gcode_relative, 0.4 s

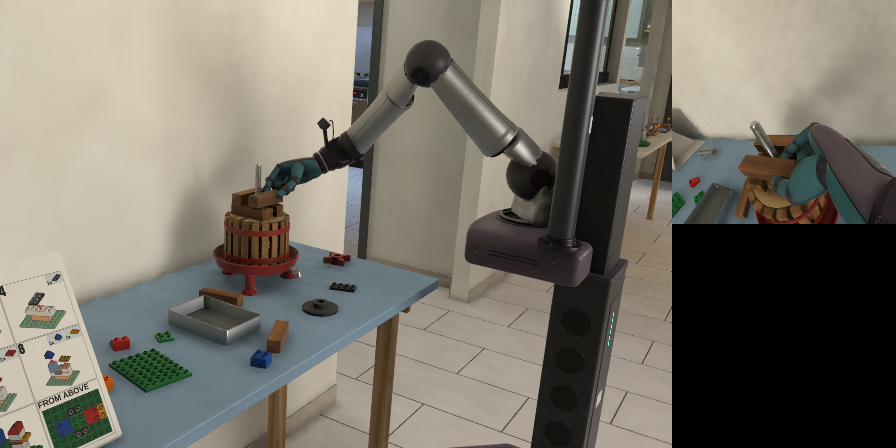R 624 226 228, -2 81 -59, 100 -1 -3, 12, tips 15 28 124, 15 65 125, 7 44 63, -11 42 56, -22 42 51. Base. Camera -402 1540 620, 52 -81 -27, -83 -55 5

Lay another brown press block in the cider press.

G91 G1 X-0.3 Y0.7 Z-1.3 A0.0 B0.0 C0.0 S0.0
M100 (thumb) -0.2 -2.6 1.7
M100 (index) -1.0 2.5 1.0
